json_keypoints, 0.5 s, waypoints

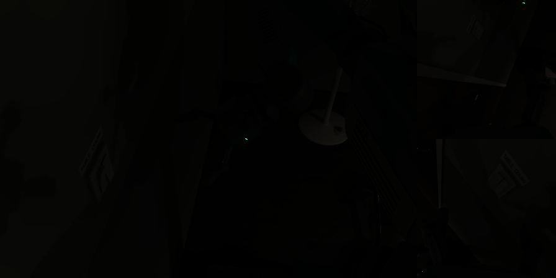R 478 -41 1279, 83 2 -56, 26 -90 35, 116. L 434 292 1446, 44 -59 -68, -90 -27 -34, 116. Camera 531 508 1867, -11 -70 -71, -99 16 0
{"right": {"points": [378.4, -43.6, 1346.1, 459.7, 20.0, 1254.6, 495.4, -102.1, 1302.5]}, "left": {"points": [381.7, 362.7, 1527.7, 373.2, 273.4, 1422.9, 495.4, 310.7, 1469.5]}}

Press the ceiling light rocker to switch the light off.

{"done": true}
